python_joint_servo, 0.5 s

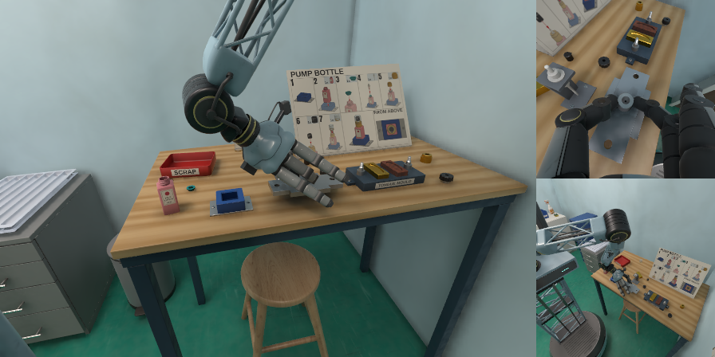R joints -49 77 32 120 47 -79 70, 319 527 67, 68 27 -68, 41 -91 6, 22, tips 0 -24 175, 30 102 174, 0 21 177, -30 100 175. Torso joints 770. Base. Camera 183 -10 338, 9 89 -45, 99 -12 -4
arm.servo_j([-0.848, 1.345, 0.560, 2.095, 0.816, -1.370, 1.221])
arm.gripper.move(0.022)
arm.move_thumb(0.000, -0.024, 0.175)
arm.move_index(0.030, 0.102, 0.174)
arm.move_middle(0.000, 0.021, 0.177)
arm.move_ring(-0.030, 0.100, 0.175)
torso.move(0.770)
base.move(0.000, 0.000, 0.000)

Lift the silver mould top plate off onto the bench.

arm.servo_j([-0.864, 1.409, 0.542, 2.047, 0.790, -1.380, 1.246])
arm.gripper.move(0.009)
arm.move_thumb(0.000, -0.025, 0.175)
arm.move_index(0.030, 0.103, 0.174)
arm.move_middle(0.000, 0.022, 0.178)
arm.move_ring(-0.030, 0.099, 0.175)
